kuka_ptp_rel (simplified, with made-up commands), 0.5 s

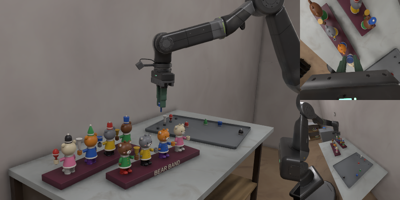R joints -26 42 65 0 74 -17, 610 198 223, 0 0 -100, 68 -73 0, 21. Torso joints 441. Base. Camera 254 1192 458, 37 -91 -21, -93 -38 2

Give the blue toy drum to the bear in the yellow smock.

PTP_REL {A1 -7.60, A2 6.50, A3 -0.17, A4 0.01, A5 -6.35, A6 7.59}
GRIP(18.1)
